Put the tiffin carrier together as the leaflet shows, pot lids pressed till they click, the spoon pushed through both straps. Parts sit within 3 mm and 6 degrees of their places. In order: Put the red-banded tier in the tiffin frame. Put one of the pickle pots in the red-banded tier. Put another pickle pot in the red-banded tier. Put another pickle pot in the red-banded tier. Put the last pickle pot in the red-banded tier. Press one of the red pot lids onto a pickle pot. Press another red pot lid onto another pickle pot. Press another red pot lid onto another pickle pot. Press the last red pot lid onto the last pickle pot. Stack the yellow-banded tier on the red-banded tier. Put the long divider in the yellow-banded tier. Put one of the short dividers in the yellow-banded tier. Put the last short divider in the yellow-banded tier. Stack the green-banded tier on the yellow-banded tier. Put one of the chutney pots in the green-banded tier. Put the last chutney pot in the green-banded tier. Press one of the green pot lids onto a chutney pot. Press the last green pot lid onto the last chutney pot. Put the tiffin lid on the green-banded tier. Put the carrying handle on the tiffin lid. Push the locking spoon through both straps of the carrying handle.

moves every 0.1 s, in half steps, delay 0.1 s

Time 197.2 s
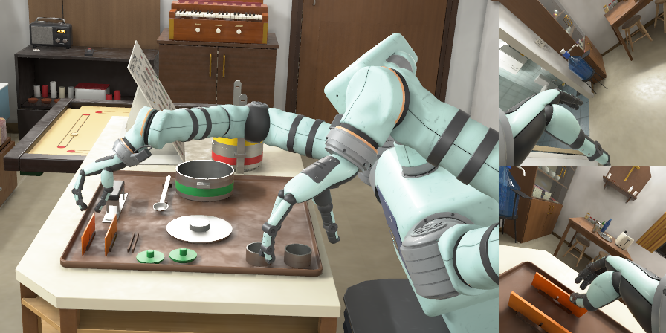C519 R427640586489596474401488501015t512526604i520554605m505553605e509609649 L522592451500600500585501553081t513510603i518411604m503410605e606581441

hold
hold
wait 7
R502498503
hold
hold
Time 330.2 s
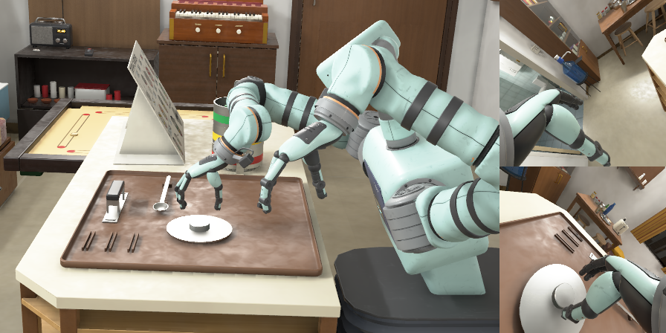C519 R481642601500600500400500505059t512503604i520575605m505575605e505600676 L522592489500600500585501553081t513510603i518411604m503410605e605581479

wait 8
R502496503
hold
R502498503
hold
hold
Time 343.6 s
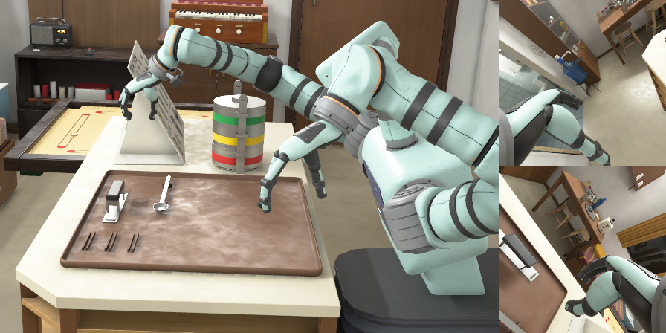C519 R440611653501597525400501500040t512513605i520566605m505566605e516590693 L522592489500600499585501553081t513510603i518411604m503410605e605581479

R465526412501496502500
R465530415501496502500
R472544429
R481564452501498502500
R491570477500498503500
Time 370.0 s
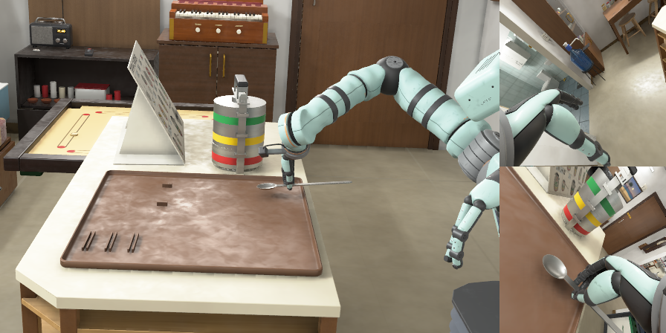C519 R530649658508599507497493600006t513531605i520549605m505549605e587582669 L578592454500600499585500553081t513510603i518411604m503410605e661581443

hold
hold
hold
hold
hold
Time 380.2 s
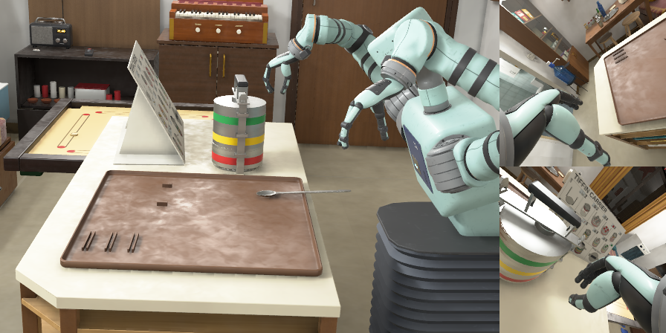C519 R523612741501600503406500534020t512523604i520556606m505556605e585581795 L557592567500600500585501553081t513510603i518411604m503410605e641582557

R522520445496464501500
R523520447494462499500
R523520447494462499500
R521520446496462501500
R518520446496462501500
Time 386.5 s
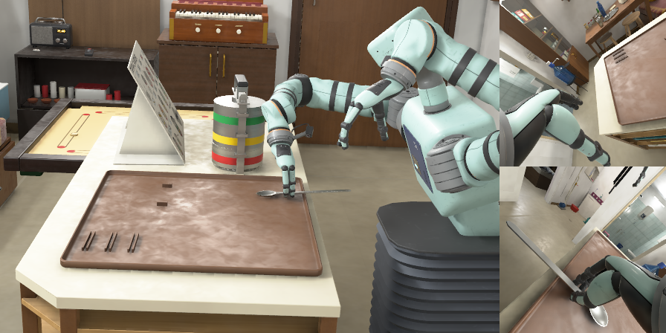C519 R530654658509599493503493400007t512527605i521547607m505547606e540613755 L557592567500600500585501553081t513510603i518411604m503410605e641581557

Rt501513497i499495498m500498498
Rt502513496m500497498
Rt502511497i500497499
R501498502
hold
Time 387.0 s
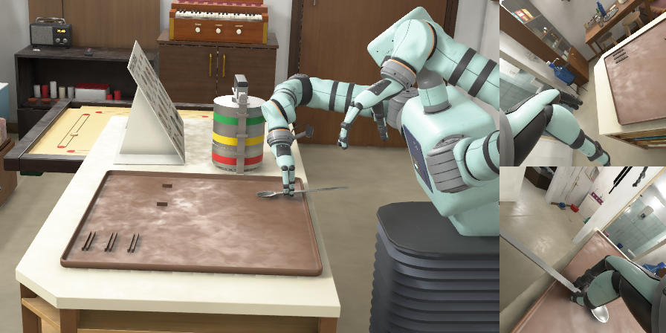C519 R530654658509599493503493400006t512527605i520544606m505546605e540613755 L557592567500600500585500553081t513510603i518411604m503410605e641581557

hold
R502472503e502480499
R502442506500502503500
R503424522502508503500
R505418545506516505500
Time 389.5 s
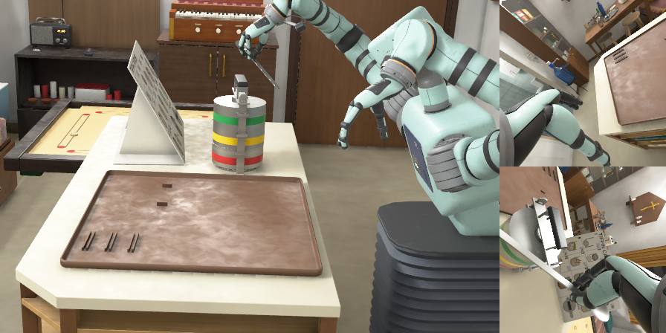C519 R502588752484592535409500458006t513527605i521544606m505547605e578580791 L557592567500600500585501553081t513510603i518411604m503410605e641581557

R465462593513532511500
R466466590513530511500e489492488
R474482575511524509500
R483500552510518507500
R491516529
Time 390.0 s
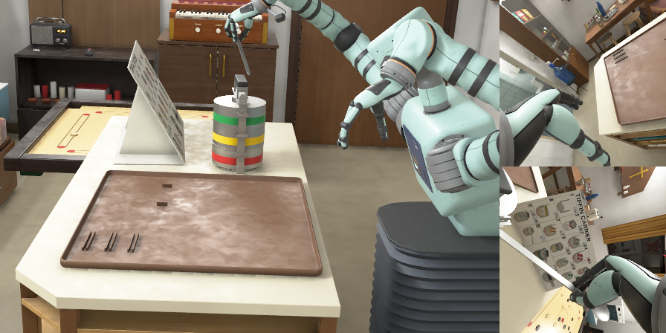C519 R492581775487588547402495482006t513527605i521544606m505547605e576579790 L557592567500600500585501553081t513510603i518411604m503410605e641581557

R500520510
R503512500
hold
Rt501511497
hold
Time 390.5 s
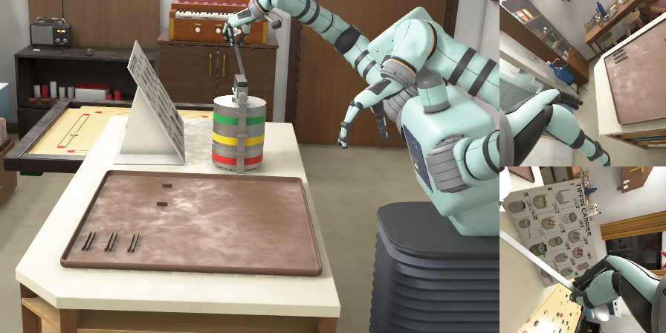C519 R491585777487586549401494485006t513527605i521544606m505547605e577581791 L557592567500600499585501553081t513510603i518411604m503410605e641581557

hold
hold
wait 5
Rt503512497i499498499
R502496499
hold
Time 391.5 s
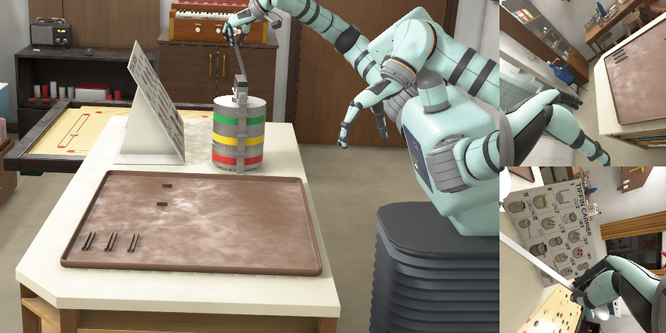C519 R491585777487586549401494485006t512527605i520544606m505547605e577581791 L557592567500600500585501553081t513510603i518411604m503410605e641581557

hold
hold
hold
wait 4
R503500490498506504500
R503502480495512506500
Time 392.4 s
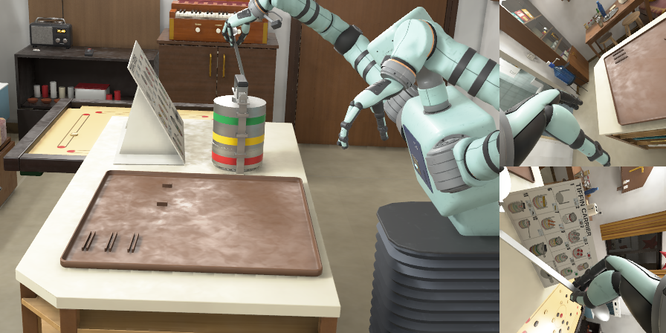C519 R491585777487586548401493485006t512527605i520544606m505547605e577581791 L557592567500600499585501553081t513510603i518411604m503410605e641581557

R504502478493512507500
R503502480493512507500
R502502486495508503500
R501500492497504502500
R502498496498502501500
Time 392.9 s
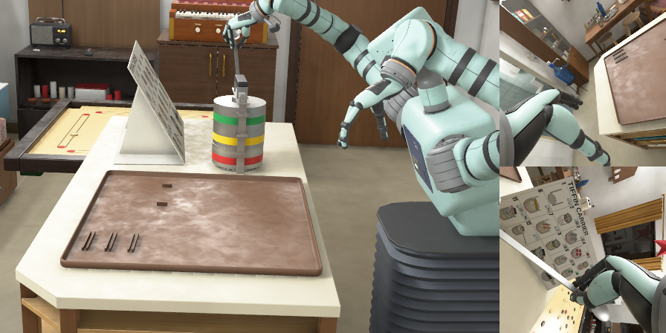C519 R491586772487588545401488495006t512527605i520544606m505547605e576581790 L557592567500600500585501553081t513510603i518411604m503410605e641581557

hold
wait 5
R503498498
R504500495
R504502495
R503502493
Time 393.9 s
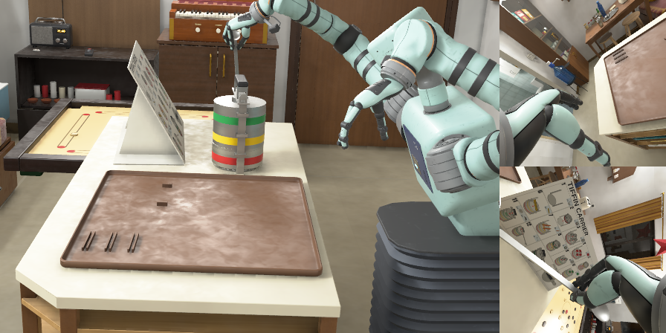C519 R491587771487589545401488496006t512527605i520544606m505547605e576581790 L557592567500600500585501553081t513510603i518411604m503410605e641581557

R503502493
R503504493
R503506498497500500500
R503510505490500500500
R502520513480500499500
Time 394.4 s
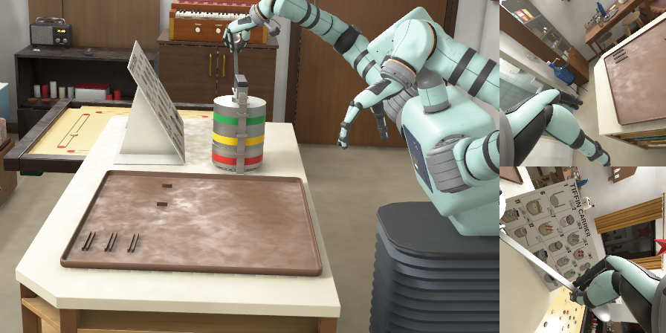C519 R491589769488589544401488496006t512527605i520545606m505547605e576581790 L557592567500600500585501553081t513510603i518411604m503410605e641581557

R501532519473500500500
R503536518470500499500
R504534512470500499500
R503518508480500499500
R502504503
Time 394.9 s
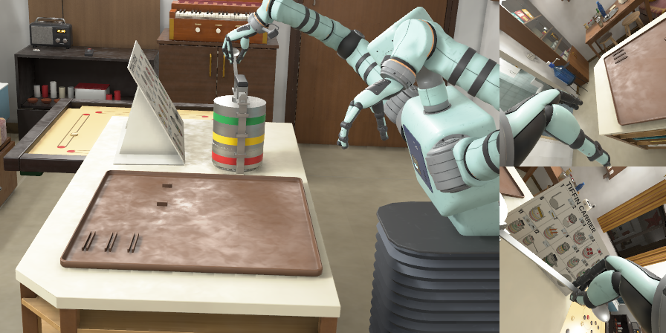C519 R491598773490597522401490499006t512528605i520545606m505547605e580586795 L557592567500600500585501553081t513510603i518411604m503410605e641581557

hold
hold
hold
hold
R503506500493500500500
R502516503484498502500
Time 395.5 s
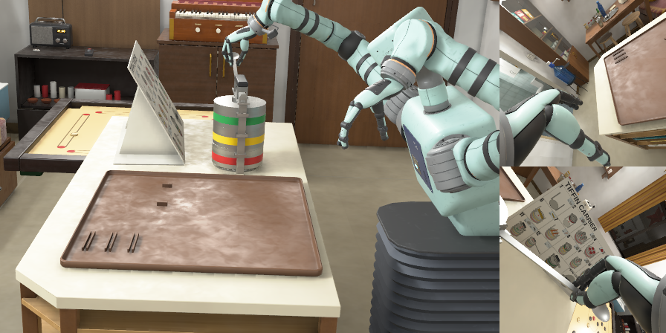C519 R491599773490598519400490499006t512528605i520545606m505547605e580586796 L557592567500600499585501553081t513510603i518411604m503410605e641581557

R501526504476496500500
R501530502473496500500
R503526490476498500500
R504518475480500499500
R504508458
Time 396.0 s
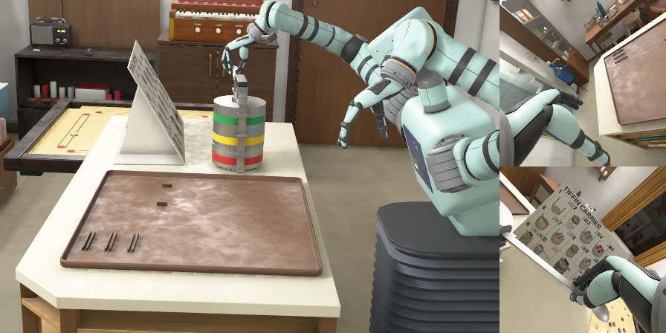C519 R491606772492600498400492499006t513528605i520545606m505547605e583589798 L557592567500600499585501553081t513510603i518411604m503410605e641581557

R505500445
R505496438
R505496435
R505496438e480486485
R506496439498500501500e480486485
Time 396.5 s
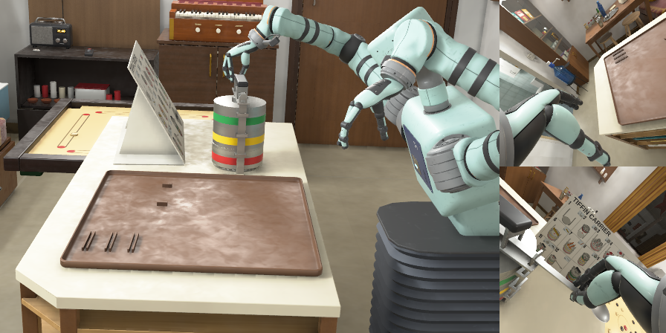C519 R493608757492600494400492500006t513528605i520545606m505547605e581589797 L557592567500600499585501553081t513510603i518411604m503410605e641581557

R505498448494500499500e485492489
R504500458490498500500
R503500473490500500500
R502498486493500500500t501508497i500497499m500498499
Rt500503499i500499500m500499500
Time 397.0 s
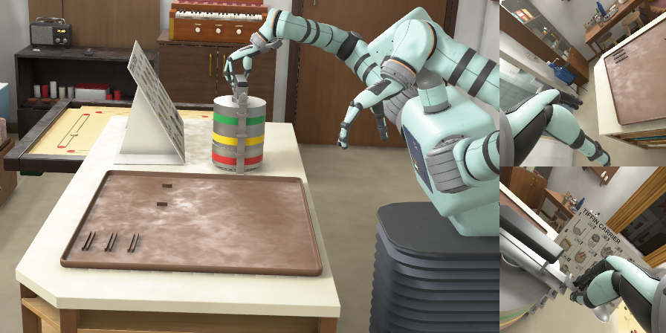C519 R494608744493599489400493500006t513528605i520545606m505547605e578586794 L557592567500600500585500553081t513510603i518411604m503410605e641582557

R504496499497500500500t500499500i500501500m500501500
R503496500t500499500i500502500m500501500
Rt500498500i500502500m500502500
Rt500498500i499505501m500503500
Rt501495500i500508500m500506500
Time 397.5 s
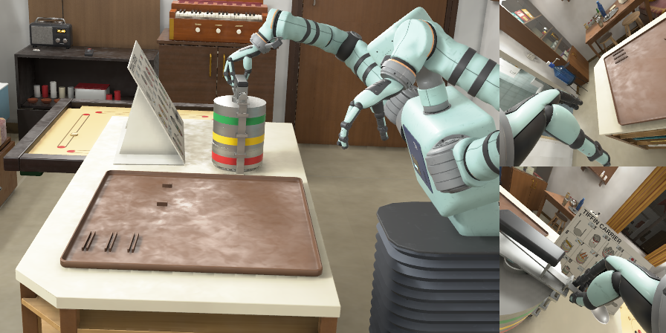C519 R494608744493599486400493500009t512525605i520545606m505548605e578587794 L557592567500600500585501553081t513510603i518411604m503410605e641582557

Rt501494499i499515498m500507500
Rt501497500i500510498m500505500
Rt500501500i500506499
Ri501500500
Ri500498500
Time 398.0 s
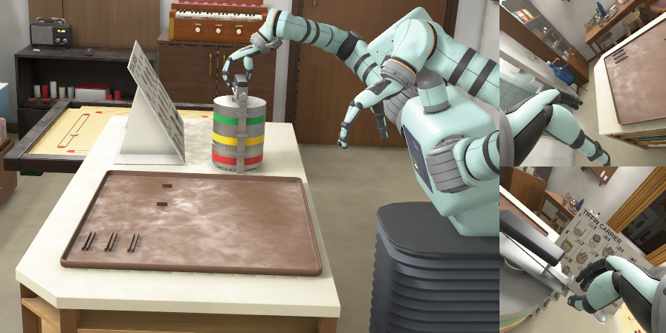C519 R494608744493599486400493500023t513521605i520557605m505556605e578587794 L557592567500600500585501553081t513510603i518411604m503410605e641582557

R503494500
R502480506i500499500
R502466513
R503474518
R503488518
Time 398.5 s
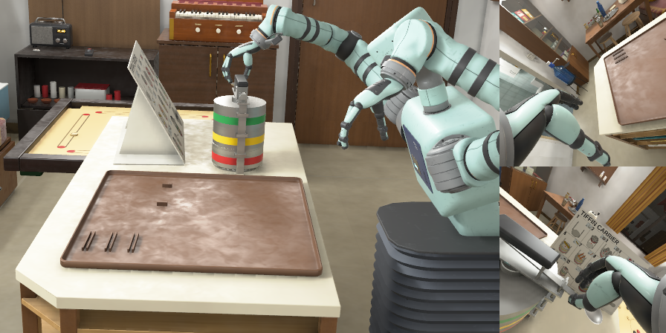C519 R494605745493599486400493500020t513523605i520556605m505556605e578586794 L557592567500600500585501553081t513510603i518411604m503410605e641582557

R502496513
hold
hold
hold
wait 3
R502496506492496503500t500506500i500495500m500495500
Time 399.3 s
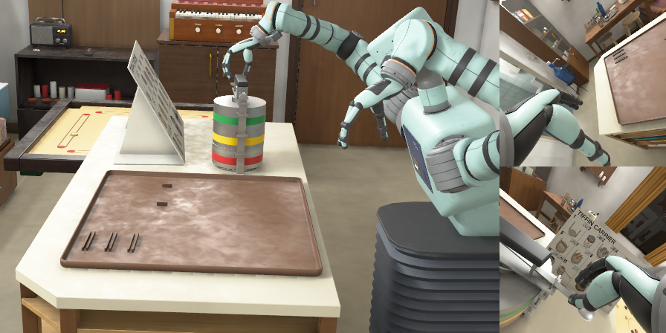C519 R494604747493599486400493500020t513523605i520556605m505556605e578586794 L557592567500600500585501553081t513510603i518411604m503410605e641582557

R502498513485494503500
R502500520478490503500i500495500
R503502525472488505500t500504499i500498500m500499500
R503500522475490506500t500507498i499496499m500497499
R503498518482492506500t500501500i500499500m500499500
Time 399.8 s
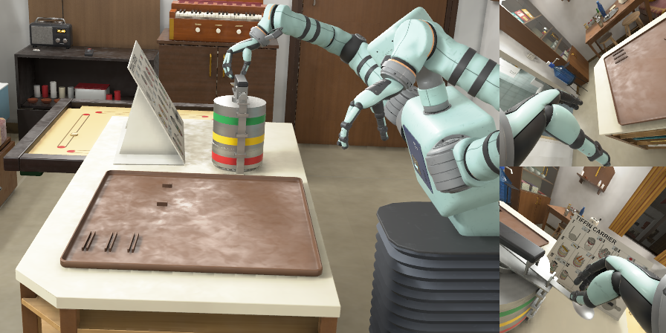C519 R494604751493595470401491494010t513529605i520551605m505551605e582589798 L557592567500600500585501553081t513510603i518411604m503410605e641582557

R502498516483494504500t500499500
R502500513482494503500
R503500515482494503500
R503500515483494504500
R503500515483492504500
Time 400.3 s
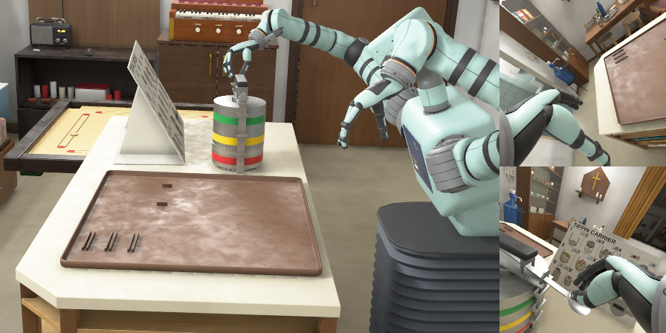C519 R494605755493588454401487490008t513529604i520549605m505550605e586592801 L557592567500600500585501553081t513510603i518411604m503410605e641582557

R502500513483492504500
R502498513483494504500
R502500513482494503500
R502500513482492503500
R502500513483494504500
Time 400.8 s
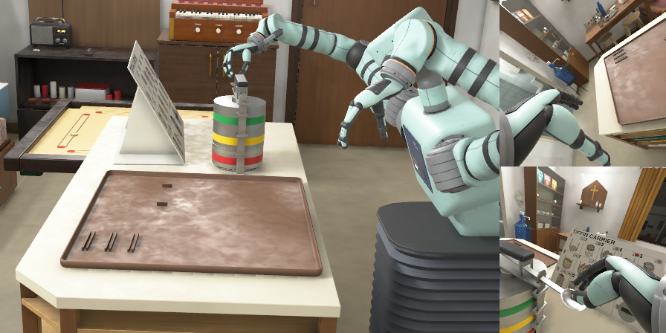C519 R493605758495579440403482486008t513529604i520549605m505550605e588594802 L557592567500600500585501553081t513510603i518411604m503410605e641582557

R502500513485494503500
R501500509487494502500e490516503
R500498507487494502500e485538506
R503500510485494503500e480556509
R502502513483494504500e481558508
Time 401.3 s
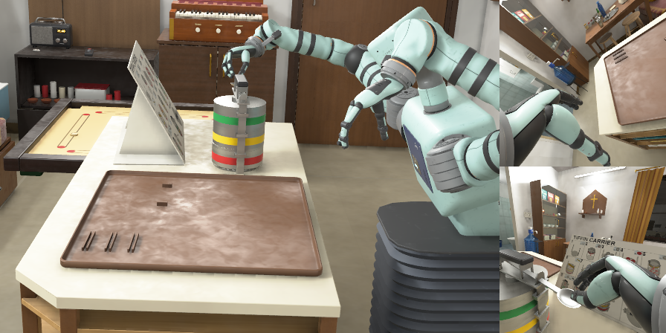C519 R493605761497570429404478482008t513529604i520549605m505550605e587599803 L557592567500600500585501553081t513510603i518411604m503410605e641582557

R502500513483494504500e478558503 Le494498499
R503502515482492503500e476556500
R503502515482492503500e476554497
R501504512482494503500e478550496
R502510513483494504500e478554493
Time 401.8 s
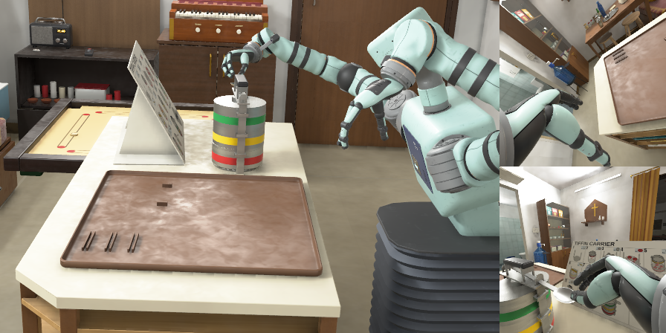C519 R493606765501558418406474480008t513529604i520549605m505550605e582614804 L557592567500600500585501553081t513510603i518411604m503410605e641582557

R504518512485494503500e478550493
R503522505491496501500e487536495
R502518496e492526496
R502506489e492518496
R504498485e493512497
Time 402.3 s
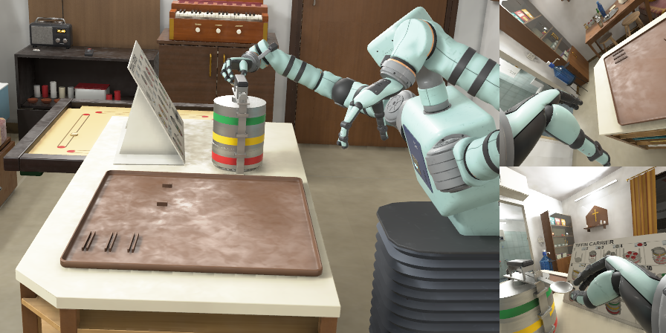C519 R493611767503549413407470480008t513529604i520549605m505550605e580625803 L557592568500600499585501553081t513510603i518411604m503410605e641581557

R504496485e493510497
R501496484e492508496
R501492484503498500500e487510492
R502492486e483508493
R500494486503498500500e483506493
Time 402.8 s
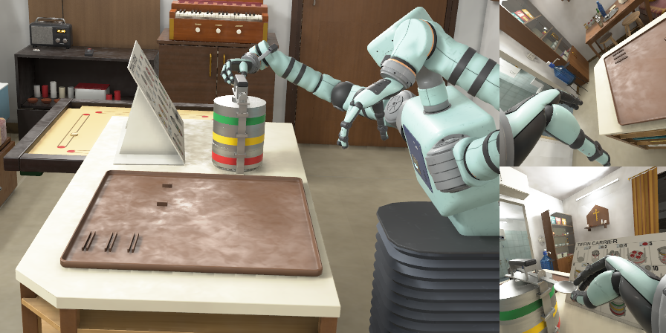C519 R493611763504550413407470479008t513529604i520549605m505550605e579627802 L557592567500600499585501553081t513510603i518411604m503410605e641581557

R500492486504496499500e483506490
R501492484506496501500e481506491
R501492487e484506492
hold
R503496498500498500500
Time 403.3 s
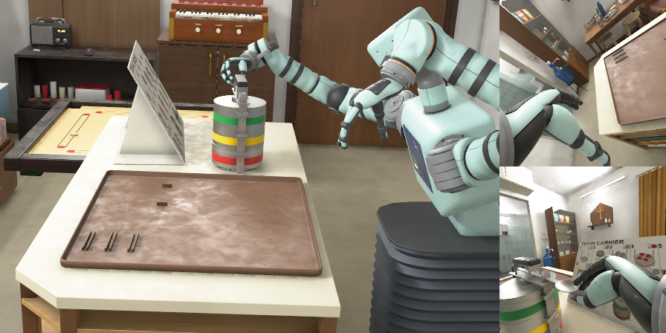C519 R493610759506553415408471475008t513529604i520549605m505550605e576629800 L557592567500600499585501553081t513510603i518411604m503410605e641581557

hold
hold
hold
R506496498502506499500
R509494496503510500500e511508505
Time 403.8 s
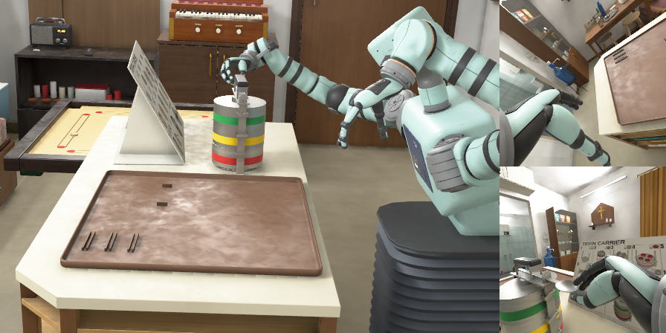C519 R493610759506553415408471475008t513529604i520549605m505550605e575629800 L557592567500600499585501553081t513510603i518411604m503410605e641581557

R508492494504506502500e503510500
R504494492504502499500e493504497
R503492493507500500500e492496496
R503490493508500501500
R505490497508500501500
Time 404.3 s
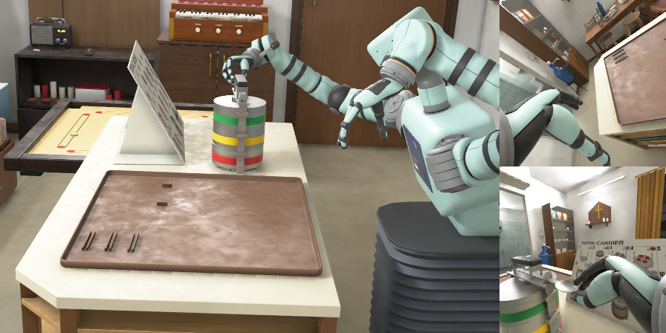C519 R493609758503557418407472477008t513529604i520549605m505550605e577629801 L557592567500600499585501553081t513510603i518411604m503410605e641581557

hold
hold
R500496500
R500496497
R504496495
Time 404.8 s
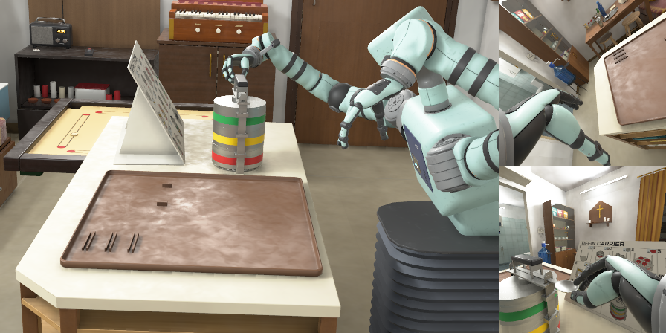C519 R494608758502559420407472476008t513529604i520549605m505550605e576628801 L557592567500600499585501553081t513510603i518411604m503410605e641581557

R504498495
hold
R502498496
R502500496497500500500
hold
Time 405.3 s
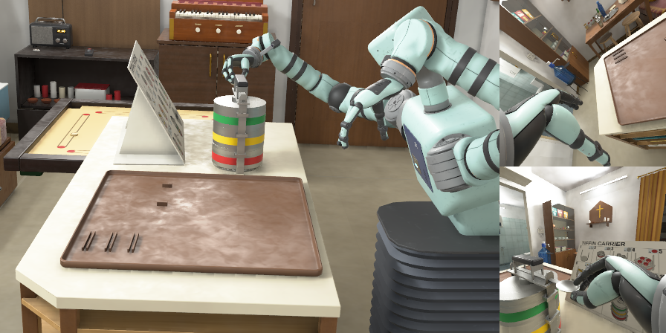C519 R494608757502559419407472477008t513529604i520549605m505550605e577628801 L557592567500600499585501553081t513510603i518411604m503410605e641581557

R503498498497500500500
R503498498496500501500
R503500498
R503500498497502500500
hold
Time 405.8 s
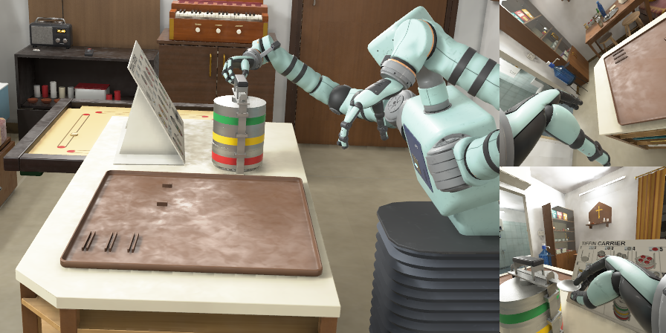C519 R494609756502556417407471478008t513529604i520550605m505550605e577629801 L557592567500600499585501553081t513510603i518411604m503410605e641581557

R502498496
R503496493
R503496493503500500500m500499500
R503494493
R503494493503500500500
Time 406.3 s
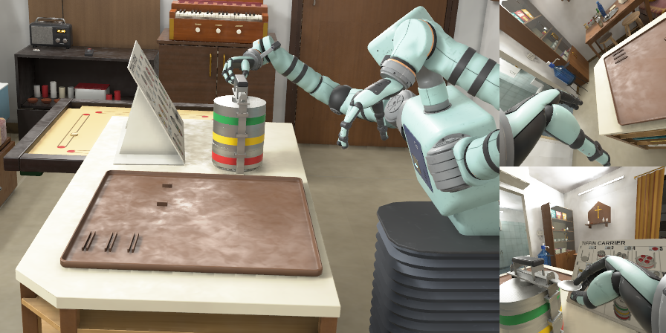C519 R494609756502557418407472478008t513529604i520550605m505550605e577629801 L557592568500600499585501553081t513510603i518411604m503410605e641581557

Rm500500501
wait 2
R503496498
hold
Ri499500499
R503494500t501499500i499503499m500503499
R503486515t501495500i499507499m500508499
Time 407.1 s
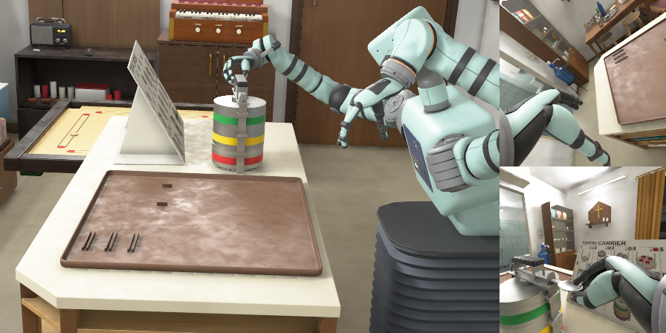C519 R494609755502558418407472478009t512528604i520550605m505549606e577629801 L557592568500600499585501553081t513510603i518411604m503410605e641581557

R501476529t501494500i500508500m500509499
R498472518512502499500t500495500i500504500m500505500
R496472498522506497500t500498500i501501501m500501500
R496478488529508496500
R497484485532510497500m500499500
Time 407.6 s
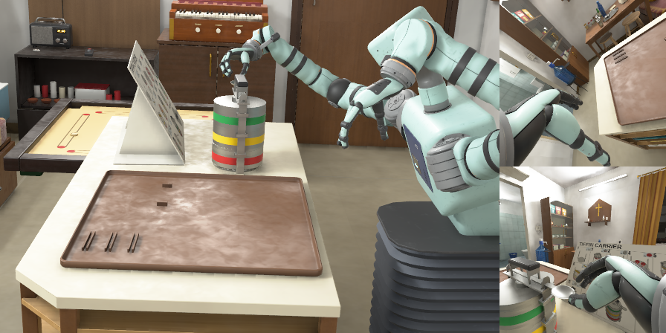C519 R493604759501564423406474477022t513523604i520557605m505557605e575623801 L557592567500600499585501553081t513510603i518411604m503410605e641581557

R497488485534510496500i500499500
R497490485534510496500
R497488485535510497500
R495488486535510497500
R496490483534508496500
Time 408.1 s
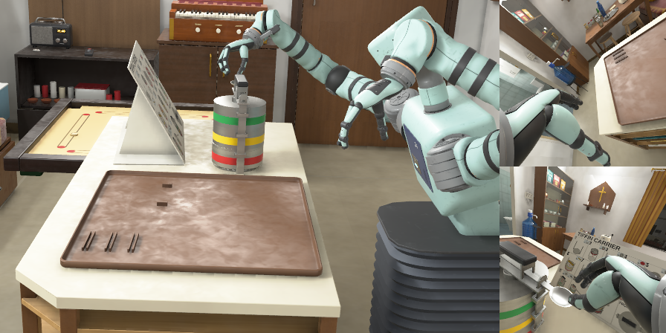C519 R491602756496585448404483479021t513523604i520556605m505556605e573613799 L557592567500600499585501553081t513510603i518411604m503410605e641581557

R496490483534508496500
R496490483534510496500
R496490483534510496500
R496490483532508497500
R497492485530508498500
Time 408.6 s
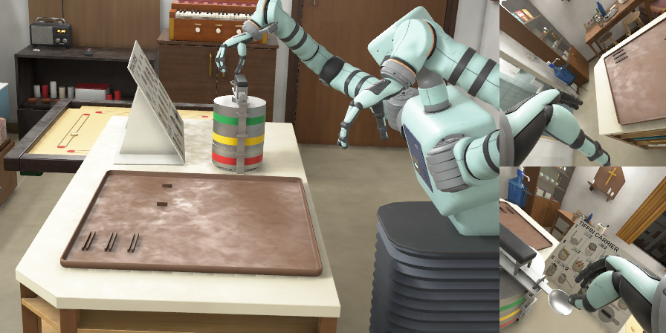C519 R489601752495597478402492483021t513523604i520556605m505556605e566605793 L557592567500600499585501553081t513510603i518411604m503410605e641581557

R496494488523506498500
R499494491516504498500
R499496496512502499500
R502496499
hold
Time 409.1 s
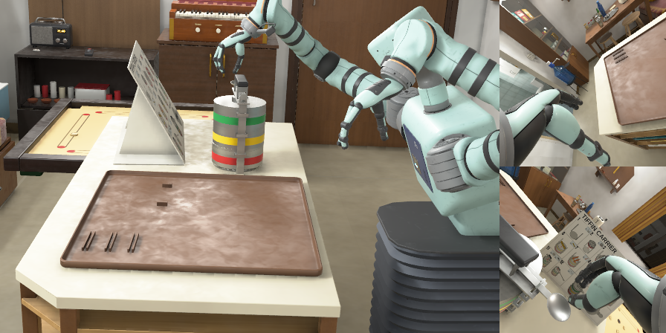C519 R488600750495600498401495487021t513523604i520556605m505556605e562601788 L557592567500600499585501553081t513510603i518411604m503410605e641581557

R503496500502502499500
hold
hold
hold
hold
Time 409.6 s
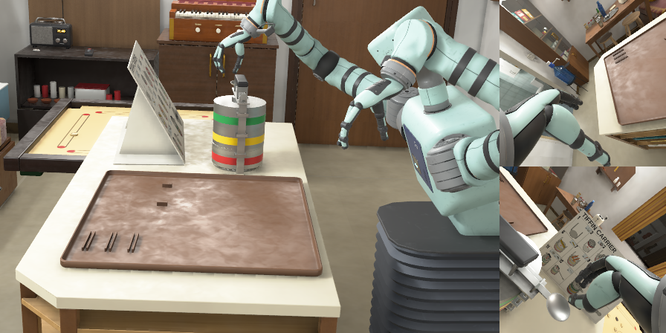C519 R488600750496600500401496488021t513523604i520556605m505556605e562601788 L557592567500600500585501553081t513510603i518411604m503410605e641581557

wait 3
R505498504492498503500t500505500i500495500m500496500
R506500508483494504500
R509500513477492502500i500495500m500496500
R509500516472492502500t499500500i500499500m500500501
R508500514473494504500t500504499i500497500m500498500
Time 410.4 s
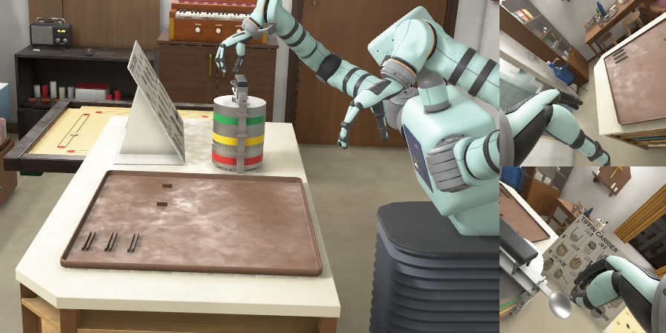C519 R489600751495599486402493484012t513527604i520551605m505552605e564603791 L557592567500600500585501553081t513510603i518411604m503410605e641581557

R507500510480494502500t500501500i500499500
R507500510482496503500t500502499i500498499
R506500508482496503500t500505499i499497499m500497499
R507500507482494503500t499500500i500499500m500499500
R507500510482496503500t500503499i500498499m500498499
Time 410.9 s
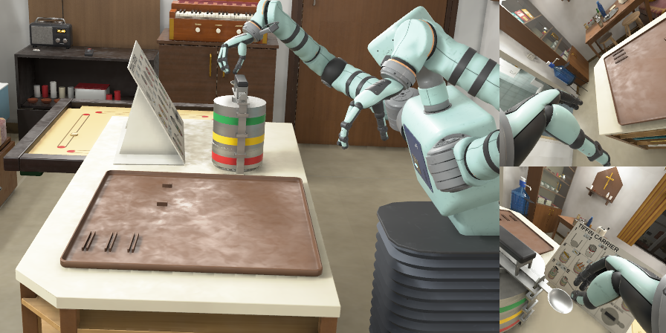C519 R490601754495594467403488481006t513531604i520548605m505550605e569607795 L557592567500600500585501553081t513510603i518411604m503410605e641581557

R507500510482496503500t500505498i500498499m500498499
R506500508482494503500t500498501i500502501m500500501
R506500508484494502500i500503501m500501501
R506500508484496502500m500501501
R506502508482496503500
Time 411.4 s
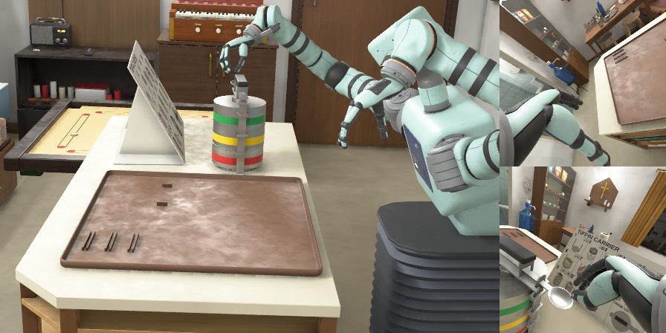C519 R491602756496587451404484479007t513530604i520549605m505550605e572610798 L557592567500600500585501553081t513510603i518411604m503410605e641581557

R507502507482496503500
R507500507482496503500
R506500508482494503500
R506502508481494501500
R506502508481494501500
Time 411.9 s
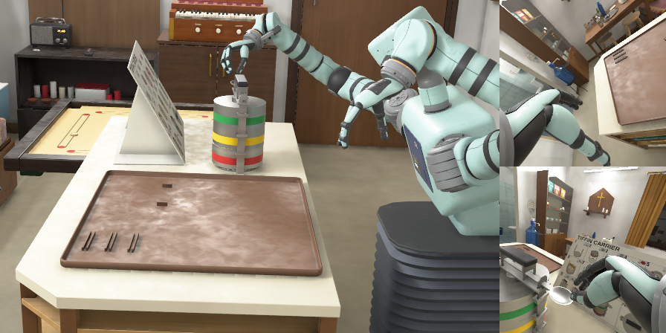C519 R492602758497578437405479478008t513529605i520550605m505550605e575615800 L557592567500600500585501553081t513510603i518411604m503410605e641581557

R507504510475492503500
R508506511471492504500
R509512513473494504500
R508518511481494504500
R505522504488496501500
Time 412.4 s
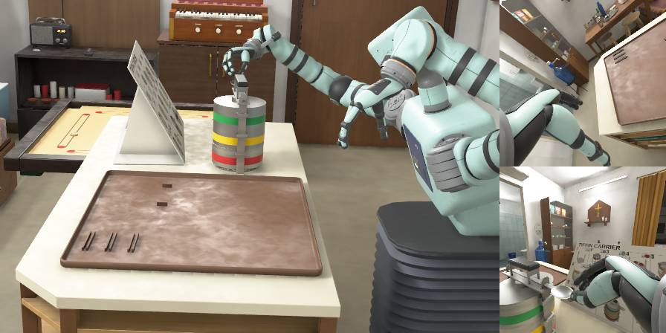C519 R494605760501561421407472478008t513529605i520550605m505550605e577622802 L557592567500600500585501553081t513510603i518411604m503410605e641581557

R503520498
R501510492
R502502486
R502498486
R502496489
